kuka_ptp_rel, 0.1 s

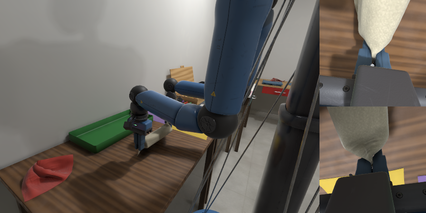R joints -19 -4 99 0 -96 -71, 394 -107 67, -1 0 -100, 100 0 -1, 7. L joints -13 -6 101 0 -96 -77, 392 144 66, -1 0 -100, -100 0 1, 9. Torso joints 777. Base. Camera -2 626 456, 50 -80 -32, -84 -54 4

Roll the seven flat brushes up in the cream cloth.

R: PTP_REL {A1 0.41, A2 0.97, A3 -1.30, A4 0.54, A5 -1.04, A6 -0.35}
R: GRIP(6.5)
L: PTP_REL {A1 0.34, A2 1.09, A3 -1.39, A4 0.47, A5 -1.35, A6 -0.28}
L: GRIP(7.6)
